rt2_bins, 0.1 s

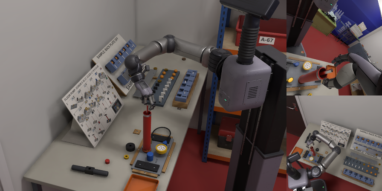R 430 -131 287, 0 0 -100, -33 94 0, 49, tips 13 9 104, 20 71 105, 5 71 105, -8 34 55. Base. Camera 814 1074 1126, -25 -81 -53, -96 29 0

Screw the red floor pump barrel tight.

0 128 128 120 128 128 128 104 128 128 128 128 128 128 128 128 128 128 128 128 128 128 128
